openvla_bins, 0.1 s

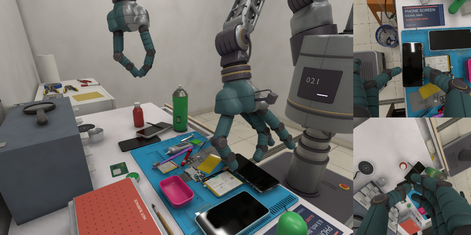R -151 -192 747, 13 91 39, 99 -14 0, 3, tips 0 -16 232, 37 8 232, 0 16 235, -37 8 232. L 209 124 566, 14 99 7, -90 16 -41, 69, tips 0 50 229, 37 -158 212, 0 -47 231, -37 -157 212. Camera 1135, -2 -92 -39

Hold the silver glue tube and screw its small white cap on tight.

128 128 128 128 128 128 0 128 128 128 128 128 128 128 128 128 128 128 128 128 128 128 128 128 128 85 128 128 128 128 128 128 128 128 128 128 128 128
